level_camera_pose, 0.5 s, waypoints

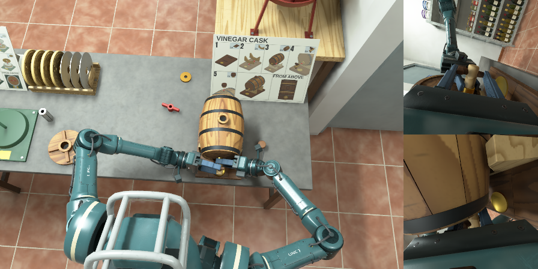R 74 1278 368, -88 40 25, 41 91 -2, 30. L 59 1275 340, 96 1 -27, -2 100 -2, 59. Base. Camera 1377, 0 93 36, 100 0 0
R518819342412540525541591498030 L515819335596501473498600498059 B500500500

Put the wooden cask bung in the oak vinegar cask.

R518819342412540525541591498044 L515819335596501473498600497078
